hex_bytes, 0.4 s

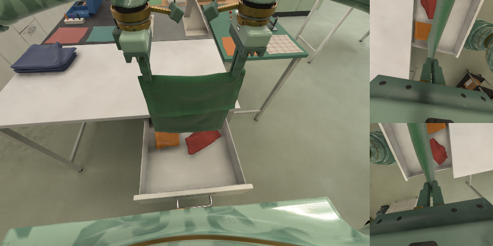R 136 255 344, 0 100 0, -8 0 100, 8. L -99 255 325, -1 100 0, 7 0 -100, 4. Base. Head -5 56. Camera 1412, 0 83 56, 100 0 0

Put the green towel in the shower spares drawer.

82E73F979800800800F407CB8BF976800800800F9E800800800800800
